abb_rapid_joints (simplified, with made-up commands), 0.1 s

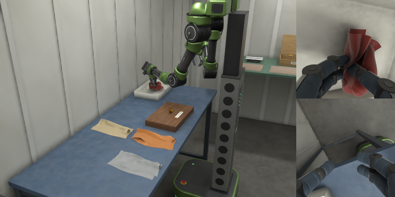R joints 67 -2 134 30 -103 145, 266 -522 1043, -1 1 -100, -96 29 2, 36, tips 0 -27 146, 12 26 146, -12 26 147. L joints -29 21 77 53 -69 113, 532 -172 925, 0 -33 -94, 1 -94 33, 0, tips 0 10 145, 12 -2 147, -12 -2 146. Torso joints 698. Base. Camera -343 1837 1690, 39 -84 -38, -91 -42 -1
T_ROB_R: MoveAbsJ [66.9,-1.6,134.3,29.8,-103.0,144.8], v10, fine, tool0;
T_ROB_R: g_MoveTo 35.6;
T_ROB_R: Set_thumb [0.0,-27.0,145.7];
T_ROB_R: Set_index [11.5,25.8,146.3];
T_ROB_R: Set_middle [-11.5,25.6,146.6];
T_ROB_L: MoveAbsJ [-29.3,20.9,77.1,52.8,-69.1,113.5], v10, fine, tool0;
T_ROB_L: g_MoveTo 0.0;
T_ROB_L: Set_thumb [0.0,9.7,145.0];
T_ROB_L: Set_index [11.5,-2.0,147.0];
T_ROB_L: Set_middle [-11.5,-2.1,146.3];
Set_torso [698.1];
Set_base [0.0,0.0,0.0];

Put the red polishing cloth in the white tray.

T_ROB_R: Set_middle [-11.5,26.1,146.2];
T_ROB_L: MoveAbsJ [-27.2,19.2,77.8,55.3,-69.6,110.8], v100, fine, tool0;
T_ROB_L: Set_thumb [0.0,-11.9,133.2];
T_ROB_L: Set_index [11.5,15.8,137.4];
T_ROB_L: Set_middle [-11.5,14.7,137.4];
Set_base [0.0,0.1,0.0];
